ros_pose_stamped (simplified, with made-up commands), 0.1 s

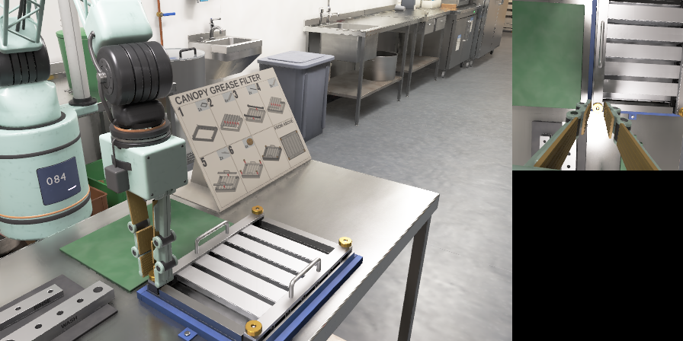R 807 -212 939, 0 0 -100, 100 -8 0, 32. Base. Camera 1357 -640 1422, -56 73 -41, 79 61 0
pose: {position: {x: 0.8070, y: -0.2120, z: 0.9386}, orientation: {x: -0.735, y: -0.679, z: 0.001, w: 0.000}}
gripper: {position: 0.0321}
base: {forward: 0.0000, left: 0.0000, turn_left: 0.000}

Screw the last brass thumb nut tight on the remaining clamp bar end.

pose: {position: {x: 0.8069, y: -0.2120, z: 0.9387}, orientation: {x: -0.738, y: -0.675, z: 0.001, w: 0.000}}
gripper: {position: 0.0001}
